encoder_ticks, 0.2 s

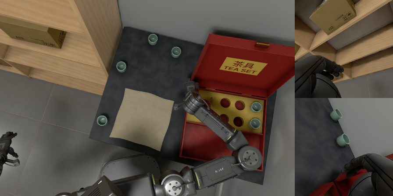R joints 99 89 -100 125 54 -69 44, 455 -410 113, -1 -24 -97, 100 -10 1, 67, tips 13 0 105, 20 79 106, 6 79 105, -9 34 55, -18 33 49. L joints -57 69 75 129 79 -74 19, 369 428 159, 0 0 -100, -100 0 0, 81, tips 13 10 103, 18 -89 104, 3 -90 105, -11 -90 102, -24 -88 86. Torso joints 633. Base. Camera 193 -135 1293, 22 -5 -97, -21 -98 0
3171,3061,910,3466,2659,1258,2544,67,13,0,105,20,79,106,6,79,105,-9,34,55,-18,33,49,1396,2829,2897,3520,2944,1204,2268,81,13,10,103,18,-89,104,3,-90,105,-11,-90,102,-24,-88,86,633,0,0,2048

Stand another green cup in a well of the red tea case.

3154,2903,902,3306,2676,1313,2506,67,13,0,105,20,79,106,6,79,105,-9,34,56,-18,33,49,1396,2829,2897,3520,2944,1204,2268,81,13,10,103,18,-89,104,3,-90,105,-11,-90,102,-24,-88,86,633,0,0,2048
